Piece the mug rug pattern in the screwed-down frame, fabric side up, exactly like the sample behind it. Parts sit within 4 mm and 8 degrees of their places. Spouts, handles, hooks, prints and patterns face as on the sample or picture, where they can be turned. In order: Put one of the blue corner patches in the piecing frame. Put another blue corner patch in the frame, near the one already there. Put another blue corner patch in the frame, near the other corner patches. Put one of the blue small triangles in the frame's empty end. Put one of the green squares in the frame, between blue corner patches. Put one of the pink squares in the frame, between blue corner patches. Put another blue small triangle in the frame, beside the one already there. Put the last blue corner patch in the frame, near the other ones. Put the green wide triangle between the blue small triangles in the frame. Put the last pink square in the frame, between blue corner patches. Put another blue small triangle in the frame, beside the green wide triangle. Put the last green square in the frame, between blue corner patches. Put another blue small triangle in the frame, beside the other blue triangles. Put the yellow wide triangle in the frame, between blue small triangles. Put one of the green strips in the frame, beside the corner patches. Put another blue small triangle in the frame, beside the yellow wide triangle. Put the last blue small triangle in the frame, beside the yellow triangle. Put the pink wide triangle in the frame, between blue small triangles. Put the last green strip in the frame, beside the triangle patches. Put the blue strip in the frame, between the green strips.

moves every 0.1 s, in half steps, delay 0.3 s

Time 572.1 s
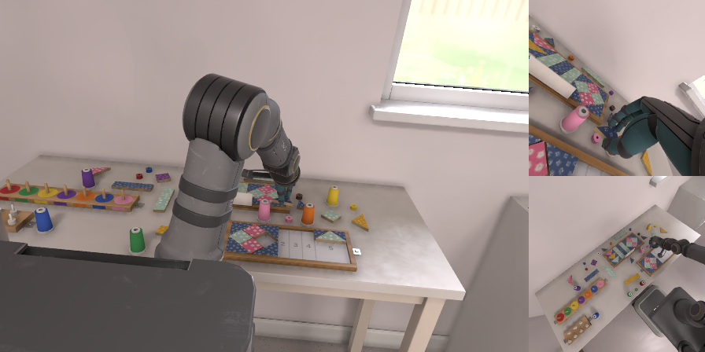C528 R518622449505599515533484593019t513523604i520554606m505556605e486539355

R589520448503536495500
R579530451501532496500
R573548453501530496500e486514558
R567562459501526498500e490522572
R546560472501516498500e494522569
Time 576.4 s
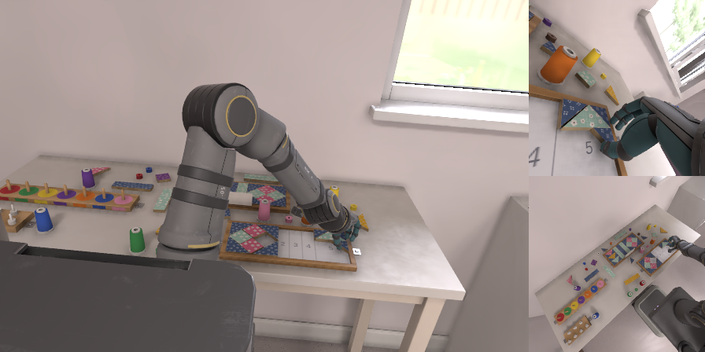C528 R554640431516598514571479567029t512518604i520560606m505560605e482545375

R497448511499500502500t500492500i500508499m500508500
R498436528497500505500t500490500i500510500m500510500
R501428552495502506500
R502426568492502509500e534496473
R500446584491500511500e537510505
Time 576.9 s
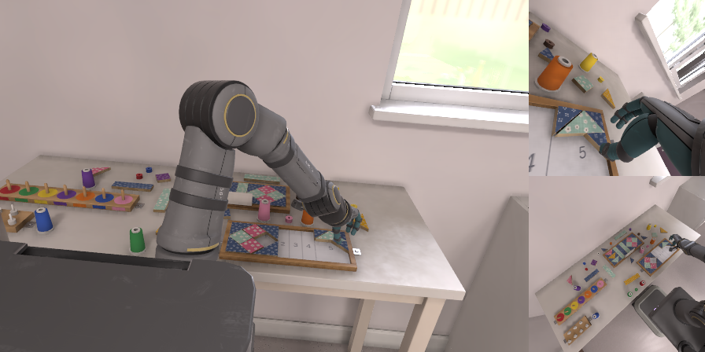C528 R554634432515598514572479567038t512514604i520565605m505565605e482543371

R498470590489500514500e539522532
R497492595489500514500
R497500595489500512500
R498510590491500511500
R500520582492500509500
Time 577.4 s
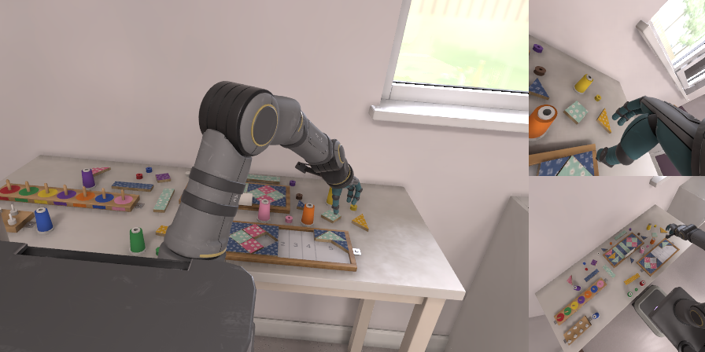C528 R554622448508599507574489567050t512508604i520570606m505570605e489543367

R501540558494500508500
R500560535
R500564513
R499552504
R500528500
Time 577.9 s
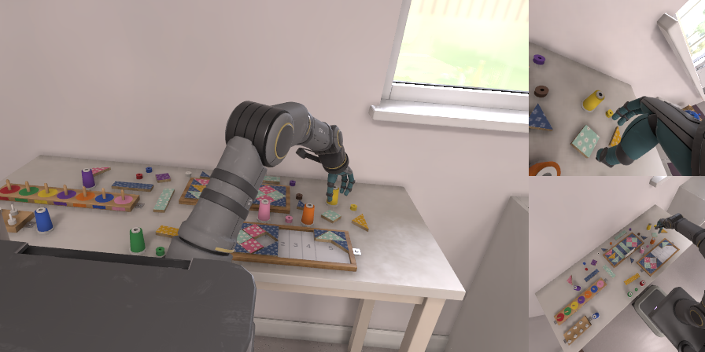C528 R553627465500600500574500567050t512508604i520570606m505570605e497554381

hold
R500502500
R500500500
hold
hold
